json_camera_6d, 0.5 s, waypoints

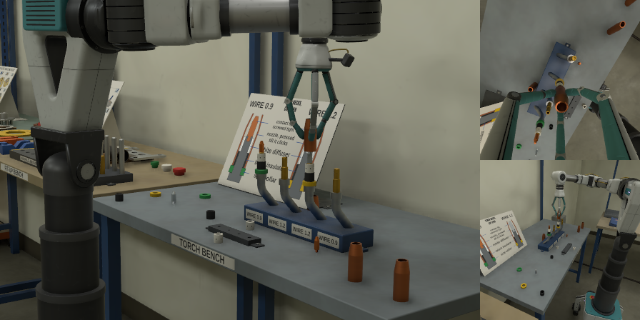R 160 -57 1786, -3 99 15, -86 5 -51, 21, tips 0 -15 198, 15 10 199, -14 10 199. Base. Camera 482, 1 -99 -17
{"arm": {"position": [0.160, -0.057, 1.786], "rotation": [0.508, 0.139, -0.850, -0.861, 0.051, -0.507], "gripper": 0.021, "thumb": [0.000, -0.015, 0.198], "index": [0.015, 0.010, 0.199], "middle": [-0.014, 0.010, 0.199]}, "base": [0.000, 0.000, 0.000]}

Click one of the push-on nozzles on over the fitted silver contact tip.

{"arm": {"position": [0.160, -0.025, 1.791], "rotation": [0.509, 0.140, -0.850, -0.860, 0.048, -0.507], "gripper": 0.029, "thumb": [0.000, 0.011, 0.188], "index": [-0.024, -0.011, 0.179], "middle": [0.023, -0.012, 0.179]}, "base": [0.000, 0.000, 0.000]}
